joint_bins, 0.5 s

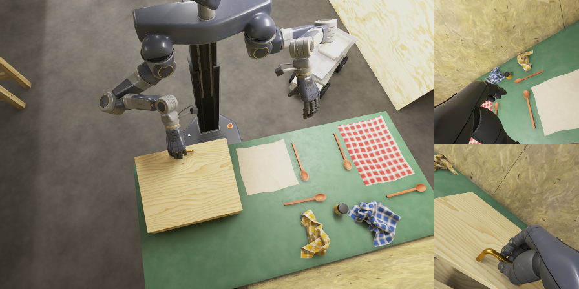R joints 76 61 -92 137 30 -83 55, 406 -209 1078, 15 0 -99, 99 -2 15, 0, tips 15 39 124, 22 52 125, 3 52 125, -13 56 121, -28 53 110. L joints 85 93 -55 127 83 -95 54, 374 305 1222, 0 0 -100, -97 -24 0, 96, tips 15 12 123, 21 -106 124, 4 -106 125, -13 -107 122, -28 -104 102. Torso joints 684. Base. Camera 805 -150 2060, -38 9 -92, 24 97 0

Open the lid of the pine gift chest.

116 134 145 124 141 117 129 1 128 128 128 128 128 128 128 128 128 128 128 128 128 128 128 128 128 128 128 128 128 128 255 128 128 128 128 128 128 128 128 128 128 128 128 128 128 128 128 128 128 128
